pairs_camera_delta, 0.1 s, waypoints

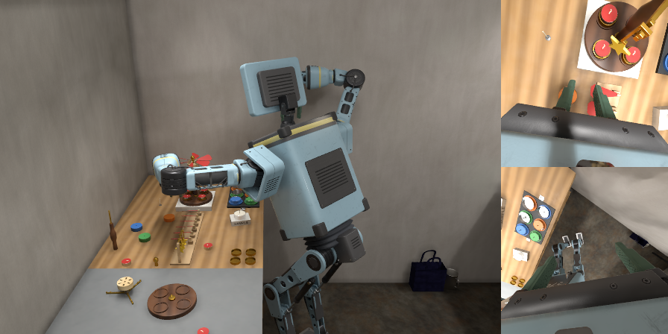R 213 -255 2175, 3 93 38, 74 -27 62, 110. L -358 130 1991, 6 73 68, 100 0 -9, 34. Base. Camera 1779, -3 -93 -38

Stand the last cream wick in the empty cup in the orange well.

R: position x=+0 y=-1 z=+0 rotation rx=+0.1 ry=+0.0 rz=+0.0 | L: position x=-56 y=-8 z=+48 rotation rx=+0.3 ry=+6.4 rz=+3.1 | base forward=+0 left=+0 turn_left=+0.0
